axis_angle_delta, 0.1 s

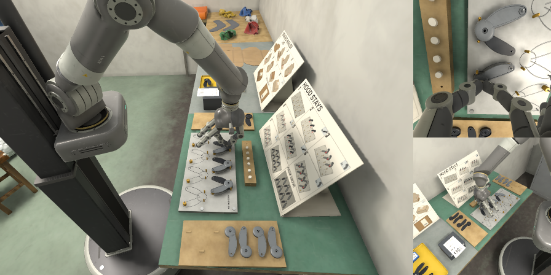R 533 -69 854, -4 2 -100, -95 32 4, 0, tips 0 -11 175, 30 118 162, 0 9 178, -30 118 162. Base. Camera 307 -674 1485, 16 71 -68, 96 -27 -6

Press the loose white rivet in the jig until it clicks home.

position: 0.0 0.0 -0.5; rotation: 0.19 -0.97 -0.13 0.1; thumb: 0.0 0.4 -0.1; index: 0.0 -0.7 0.5; middle: 0.0 -0.6 -0.2; ring: 0.0 -0.7 0.5
base: 0.0 0.0 0.0
